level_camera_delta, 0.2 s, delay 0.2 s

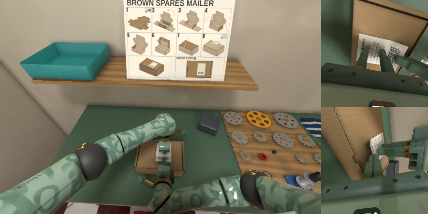R 16 636 263, 5 50 86, 4 -87 50, 0. L 22 640 330, 2 100 0, -7 0 -100, 28. Base. Head -6 45. Camera 737, 0 71 70, 100 0 0

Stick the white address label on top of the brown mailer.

R500500499500500500501 L500512499501500500500 B500500500
